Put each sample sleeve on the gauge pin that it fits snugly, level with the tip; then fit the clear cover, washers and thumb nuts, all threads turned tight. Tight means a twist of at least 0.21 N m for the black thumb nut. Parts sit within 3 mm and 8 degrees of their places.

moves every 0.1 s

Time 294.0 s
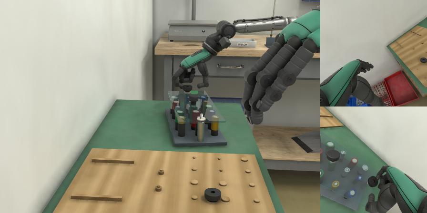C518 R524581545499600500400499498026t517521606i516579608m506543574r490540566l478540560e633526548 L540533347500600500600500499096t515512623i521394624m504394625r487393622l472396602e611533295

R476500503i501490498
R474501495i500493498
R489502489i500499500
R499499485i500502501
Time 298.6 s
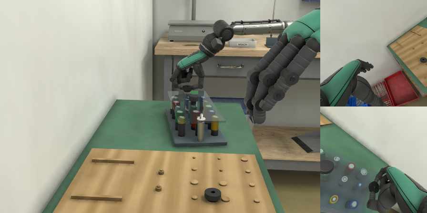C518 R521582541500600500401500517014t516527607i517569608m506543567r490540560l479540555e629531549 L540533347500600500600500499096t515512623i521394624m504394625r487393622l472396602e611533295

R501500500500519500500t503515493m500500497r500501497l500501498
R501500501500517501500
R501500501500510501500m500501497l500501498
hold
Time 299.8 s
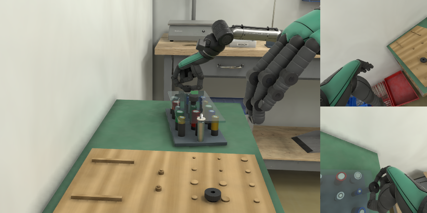C518 R521582541500600500417500556015t515526606i517568608m506544563r490542556l478542551e625541549 L540533347500600500600500499096t515512623i521394624m504394625r487393622l472396602e611533295

hold
hold
R502499501500506500500
R502499501500511501500
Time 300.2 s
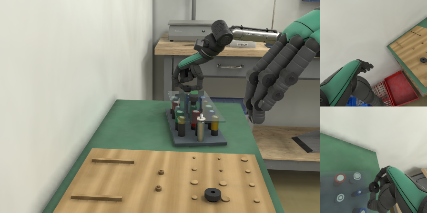C518 R521582541500600499421500561015t515526606i517568608m506544563r490542556l478542551e623543548 L540533347500600500600500499096t515512623i521394624m504394625r487393622l472396602e611533295

R502499501500509501500
Rt506516493i503483492r499501500
hold
hold
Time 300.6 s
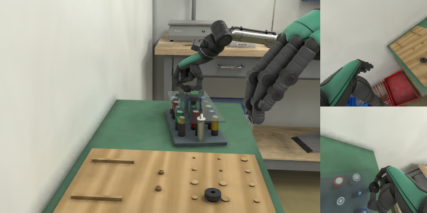C518 R521582541499600500424500565015t515526606i517568608m506544563r490543556l478542551e622545548 L540533347500600500600500499096t515512623i521394624m504394625r487393622l472396602e611533295

R501499500500500500500
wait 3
R501499500500500500500
hold
hold
Rt507516493
R501499500500500500500
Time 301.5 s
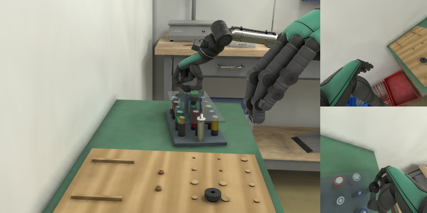C518 R521582541500600500423500564015t515526606i517568608m506544563r489543556l478542551e622546548 L540533347500600500600500499096t515512623i521394624m504394625r487393622l472396602e611533295

hold
hold
hold
R501499500500503500500t506513495i502487494
R502498501501506500500t502505498i500495498
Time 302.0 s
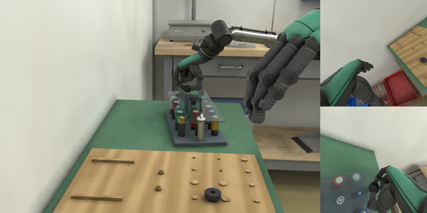C518 R521582541500600499424500565015t515526606i517568608m506544563r489543556l478542551e622546548 L540533347500600500600500499096t515512623i521394624m504394625r487393622l472396602e611533295

R502498501501506500500t500499500i500501500
R501497500500504500500
R500496500500503500500t499498500i500502500
R500493500t499497501i500502500
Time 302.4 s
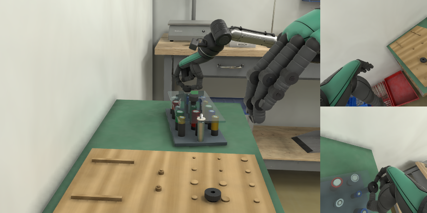C518 R521581542500600500428500569017t515525606i517570608m506544563r489543556l478542551e621548548 L540533347500600500600500499096t515512623i521394624m504394625r487393622l472396602e611533295

R500487497500500500500t499494500i499505500m500500501r500499501l500500501
R500481492500498500500t499493500i499507499m500499505r500498503l500499504
R501483479500495500500t500495500m500500506r500499503l501497504
R501489465500491500500t501497500m500500506r500499506l501499504
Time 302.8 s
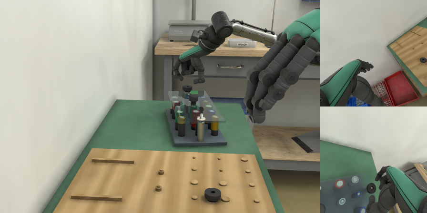C518 R521575537500600500426500567027t514518607i516577607m506544567r490542559l478540554e618550547 L540533347500600500600500499096t515512623i521394624m504394625r487393622l472396602e611533295

R500496454500487500500i500501500m500500506
R500501449500485500500l500500502
R501505448500484500500t501500500m500500503r500500502l500500502
R501506450499483500500r500500502
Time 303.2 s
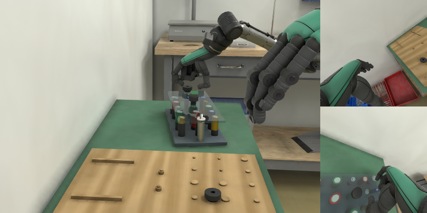C518 R522575516499600501413499550029t516516607i516577607m506544573r490541563l478540557e613555545 L540533347500600500600500499096t515512623i521394624m504394625r487393622l472396602e611533295

R501506452499482500500m500500501l501500502
R501506454500482500500r500500502
R500506456500482500500r500499501
R500506457499482500500l500499501
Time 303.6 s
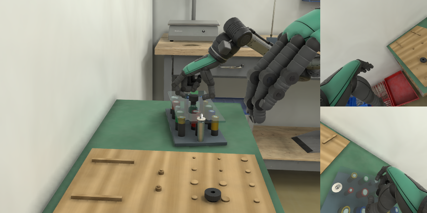C518 R522577496499600501403499525029t516517607i516577607m506544574r490541566l479540559e607561541 L540533347500600500600500499096t515512623i521394624m504394625r487393622l472396602e611533295

R501506457499483500500
R501506458500483500500e484509490
R501506459500482500500
R501506460500482500500
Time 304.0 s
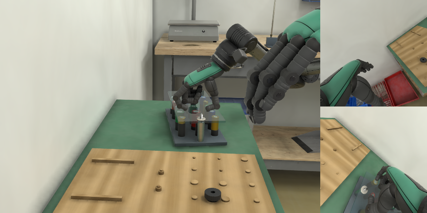C518 R523580478500600501400500499029t516517607i516577607m506544574r490540566l478539559e601566536 L540533347500600500600500499096t515512623i521394624m504394625r487393622l472396602e611533295

R500505460499483500500
R500506459499483500500
R501506459500483500500
R501506459500483500500
